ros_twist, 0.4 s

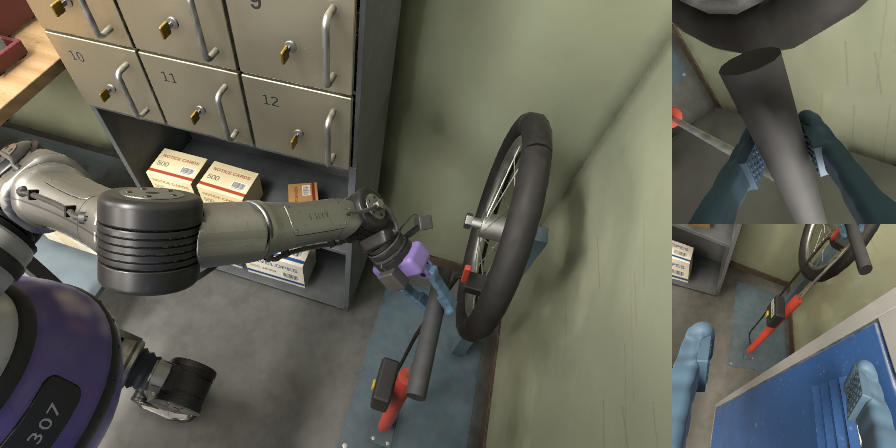R 398 -73 893, 31 79 -53, 94 -19 28, 100. L 655 357 827, 75 -19 -63, 64 0 77, 22. Camera 590 16 1492, -18 54 -82, 95 32 0

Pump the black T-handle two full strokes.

right_twist: {linear: {x: 0.000, y: 0.000, z: 0.000}, angular: {x: 0.00, y: 0.00, z: 0.00}}
right_gripper: {position: 0.100}
left_twist: {linear: {x: 0.000, y: 0.000, z: -0.034}, angular: {x: 0.00, y: 0.00, z: 0.00}}
left_gripper: {position: 0.000}
